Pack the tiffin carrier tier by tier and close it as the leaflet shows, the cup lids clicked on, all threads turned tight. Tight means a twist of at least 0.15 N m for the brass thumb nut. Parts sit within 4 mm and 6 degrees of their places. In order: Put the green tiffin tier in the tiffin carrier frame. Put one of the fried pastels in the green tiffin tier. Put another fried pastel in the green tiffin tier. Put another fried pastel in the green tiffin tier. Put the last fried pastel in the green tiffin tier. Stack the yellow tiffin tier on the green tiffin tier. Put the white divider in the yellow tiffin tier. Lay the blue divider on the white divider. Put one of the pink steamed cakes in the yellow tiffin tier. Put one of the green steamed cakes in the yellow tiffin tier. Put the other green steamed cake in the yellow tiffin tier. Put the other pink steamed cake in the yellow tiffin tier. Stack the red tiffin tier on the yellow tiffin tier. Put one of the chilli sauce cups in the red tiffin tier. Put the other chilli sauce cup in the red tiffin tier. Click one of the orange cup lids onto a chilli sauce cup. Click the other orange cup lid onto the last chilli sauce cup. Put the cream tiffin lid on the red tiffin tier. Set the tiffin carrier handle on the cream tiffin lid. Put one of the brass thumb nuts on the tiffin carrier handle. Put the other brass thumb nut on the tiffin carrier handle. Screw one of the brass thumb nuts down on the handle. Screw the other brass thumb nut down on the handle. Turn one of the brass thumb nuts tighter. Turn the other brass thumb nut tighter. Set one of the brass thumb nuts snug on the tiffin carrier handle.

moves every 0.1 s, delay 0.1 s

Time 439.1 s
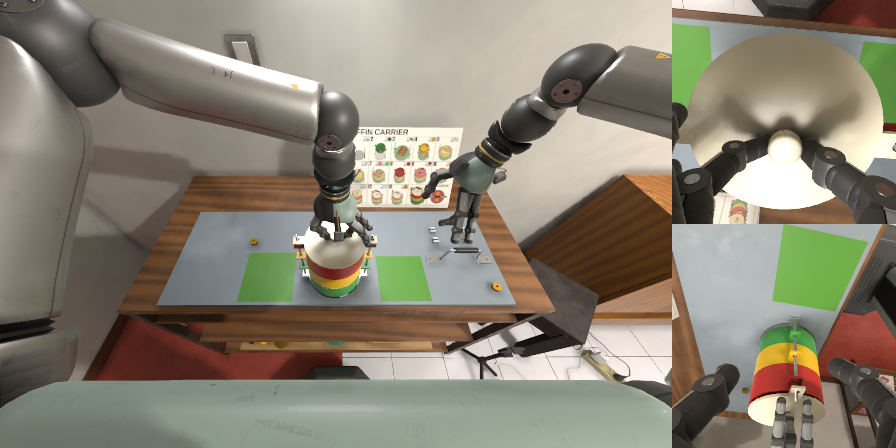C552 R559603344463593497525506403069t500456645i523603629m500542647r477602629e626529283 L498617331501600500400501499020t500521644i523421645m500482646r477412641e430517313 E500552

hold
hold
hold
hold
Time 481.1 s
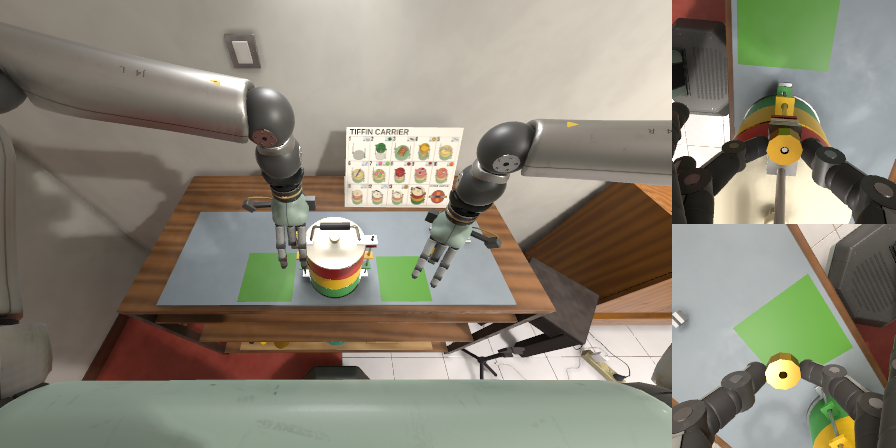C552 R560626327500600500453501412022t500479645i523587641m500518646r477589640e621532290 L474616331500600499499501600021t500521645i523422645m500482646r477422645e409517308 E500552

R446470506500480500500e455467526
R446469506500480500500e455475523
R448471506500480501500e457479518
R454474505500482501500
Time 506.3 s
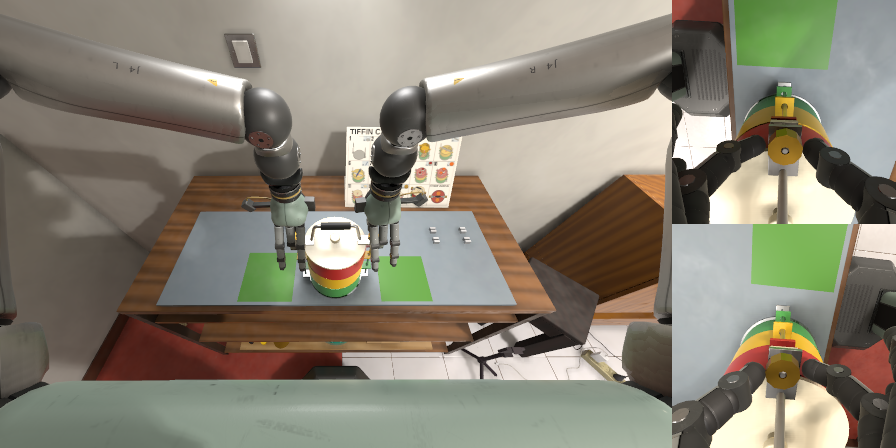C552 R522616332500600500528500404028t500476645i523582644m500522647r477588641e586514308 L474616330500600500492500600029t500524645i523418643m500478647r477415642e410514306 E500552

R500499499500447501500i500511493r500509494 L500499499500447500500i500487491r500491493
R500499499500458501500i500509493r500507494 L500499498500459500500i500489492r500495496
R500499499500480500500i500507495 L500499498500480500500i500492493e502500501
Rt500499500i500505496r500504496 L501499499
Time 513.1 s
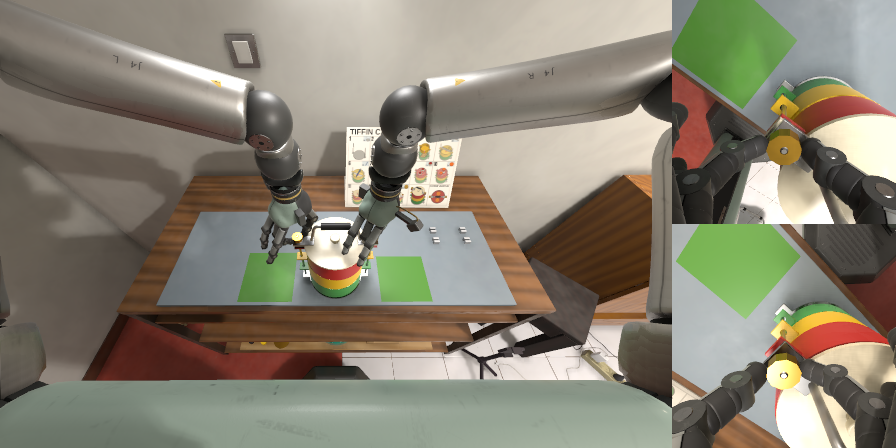C552 R522616332500600500436500423024t500478645i523583643m500520647r477584642e588519309 L474617330500600500578500562024t500522645i523421644m500480647r477415643e412510305 E500552

R500499500501452500500t500497500m500503500 L500500499500452500500t500503500i500498499m500498500r500499499
R500499499501447500500t500497500 L500500499500447500500t500503500m500497500
R500500498500446500500i500502499r500502499e495491498 L500499499500446500500e496509504
R500500499500446501500t500499500i500510494m500501500r500510494 L500499499501446500500t500501500i500491496r500493496
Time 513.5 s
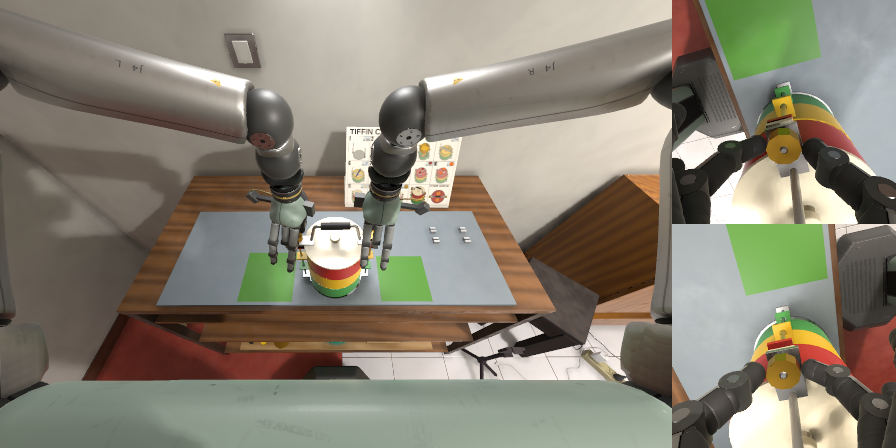C552 R522616332500600500498500400028t500476645i523584643m500522647r477584642e586516308 L474616330500600500522500597028t500524645i523420644m500479647r477414642e411513306 E500552

R500499499500446501500i500513491m500501500r500513491 L500499498501446500500i500485491r500489492
R500499499500447501500i500512492r500512491e494491497 L501500498500447499500i500484490r500488491e497509503
R500499499501450500500i500510492r500509493 L500499499500450500500i500487491r500490492
R500499499501468500500i500507494r500506495 L500499499500468500500i500491493r500493494
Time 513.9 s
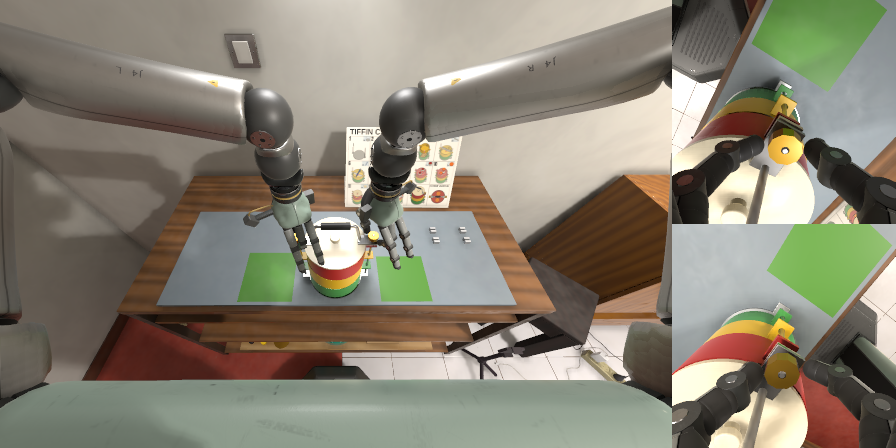C552 R522616332500600500571500429031t500475645i523595635m500523647r477596635e584511307 L474617330500600500446500584030t500525645i523407637m500477647r477405635e409517307 E500552

Rr500504497
Ri500504496r500502498
Ri500504496 Li500498498
Rt500502500m500498500 Lt500498500m500502500r500499499
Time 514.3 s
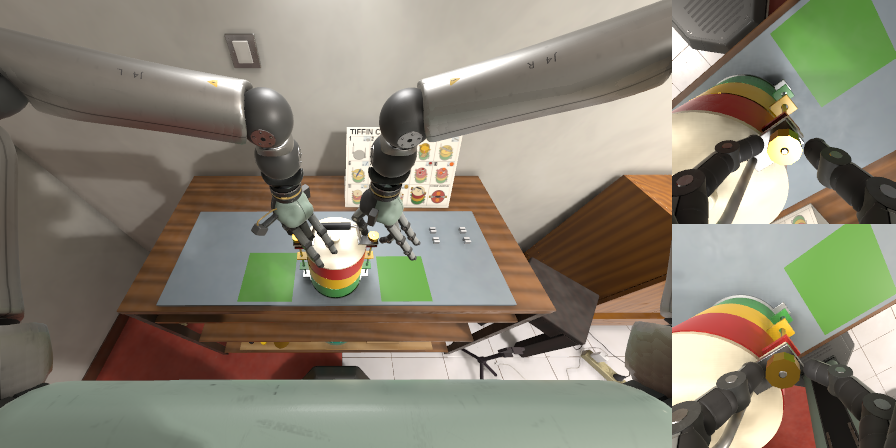C552 R522616332500600500588500452031t500475645i523599633m500523647r477603629e584510306 L474616330500600500424500565030t500525645i523399630m500477647r477399630e409518308 E500552

R500499499500501500500t500505500m500495500 L500499498500501500500t500495500m500505500
R500499499500502500500t500505500 L500499498500502500500m500505500
R500499498500504500500t500505500m500495500 L500500498500504500500t500495500m500505500
R500500498500507500500t500501500m500499500 L500500498500507500500t500501500m500505500
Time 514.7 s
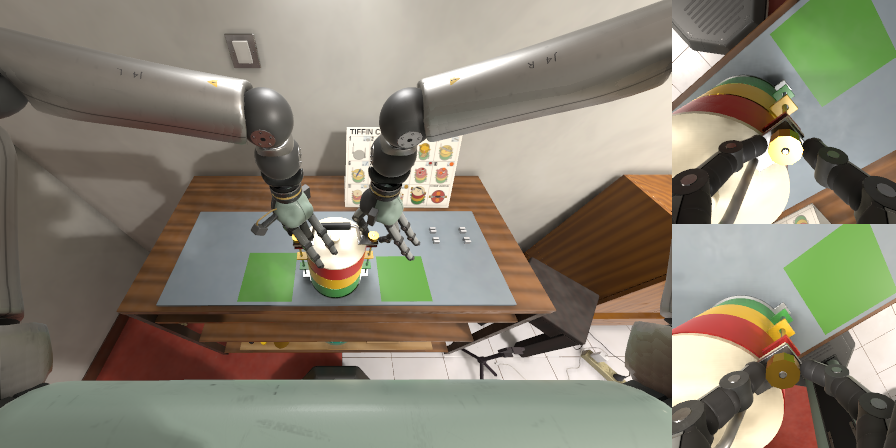C552 R522616332500600500587500450025t500477645i523598633m500520647r477599633e584510306 L474616330500600500425500566025t500522645i523397629m500480647r477398629e409518308 E500552

R500500499500513500500t500505498i500503497m500493497r500503497 L500499498500513500500t500497499i500501501m500505498r500500501
R500499499500521500500t500509497i500501500m500486495r500500499 L500499499500521500500t500492497i500505504m500511495r500503503
R500499499500534500500t500512495i500497502m500481492r500497503 L500500499500535500500t500486495i500506505m500517493r500506505e504494499
R500499499500548499500i500495504m500482493r500495504 L500499499500548500500i500506505r500506505
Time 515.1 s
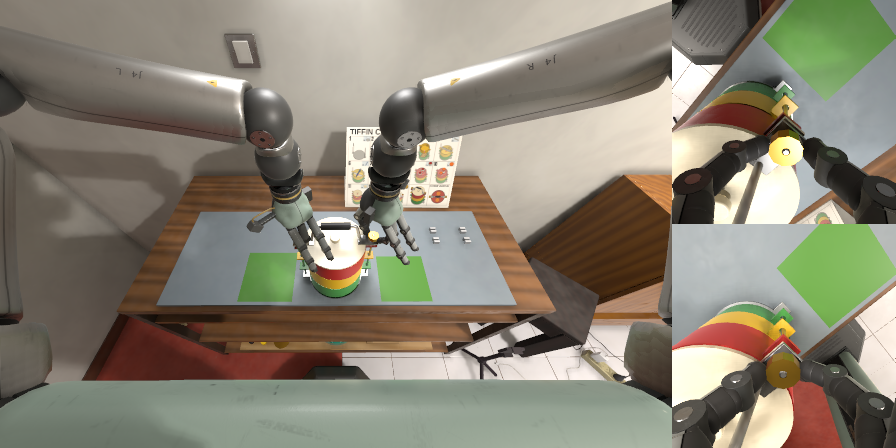C552 R522616332500600500575500434023t500479645i523598634m500519646r477597634e584511307 L474616330500600500440500580023t500522645i523399630m500482646r477398629e409518308 E500552

R500499499500554499500t500512496i500494505r500495503e502507503 L500499499500554500500i500506505r500506505
R500499498500555500500i500493505m500482493r500495503 L500499499500555500500i500506505r500506505
R500498498500555500500r500496503 L501498499501555500500i500507505r500507505e506490497
R501499498500556500500r500493504 L501499499500556500500i500507504r500507505
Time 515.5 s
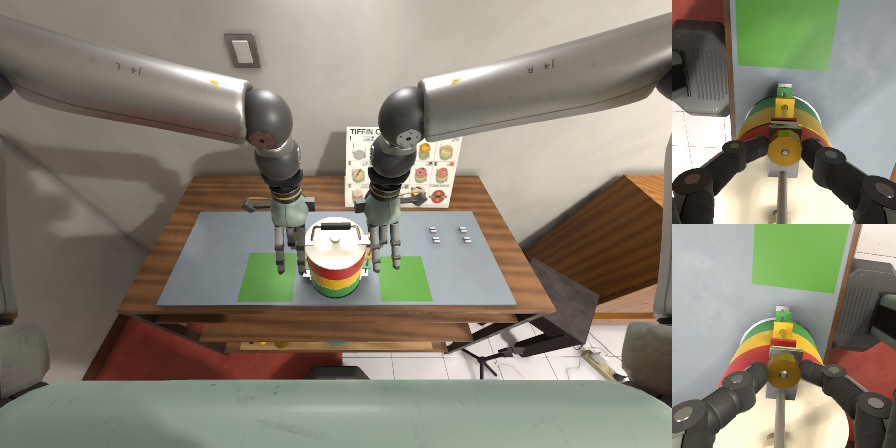C552 R522616332500600500510500400021t500479645i523592638m500518646r477591639e586515308 L474616330500600500511500599021t500521645i523406636m500482646r477405635e410514306 E500552

R500499498500555499500i500496502 L501499499500555500500i500506504r500507504
R500499498500552499500i500496502r500497502e500507503 L501499499500551500500i500507504m500517493r500506504e506491497
R500499498500532500500i500496502r500497502 L500498499500532500500i500507504r500505503
R501498498500511500500i500495502 Li500504502r500505502
